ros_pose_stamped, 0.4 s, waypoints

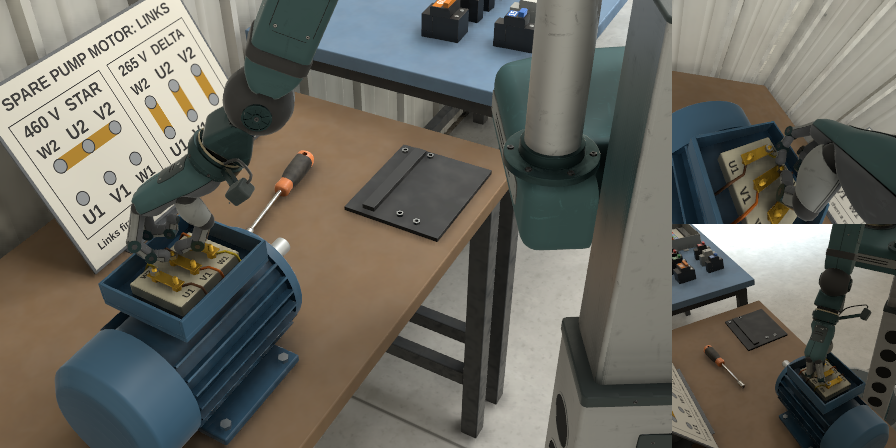R 30 585 203, -8 6 -100, 9 99 5, 0, tips 10 38 106, 26 54 108, 6 44 70. Base. Camera -720 336 868, 77 5 -64, 1 -100 -6
pose: {position: {x: 0.0300, y: 0.5852, z: 0.2030}, orientation: {x: -0.042, y: -0.998, z: -0.027, w: 0.041}}
gripper: {position: 0.0000}
thumb: {thumb_x: 0.0103, thumb_y: 0.0379, thumb_z: 0.1059}
index: {index_x: 0.0263, index_y: 0.0536, index_z: 0.1078}
middle: {middle_x: 0.0065, middle_y: 0.0444, middle_z: 0.0695}
base: {forward: 0.0000, left: 0.0000, turn_left: 0.000}

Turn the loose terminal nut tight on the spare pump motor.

pose: {position: {x: 0.0299, y: 0.5852, z: 0.2025}, orientation: {x: -0.043, y: -0.998, z: -0.026, w: 0.041}}
thumb: {thumb_x: 0.0185, thumb_y: 0.0451, thumb_z: 0.1024}
index: {index_x: 0.0213, index_y: 0.0456, index_z: 0.1028}
middle: {middle_x: 0.0065, middle_y: 0.0444, middle_z: 0.0700}
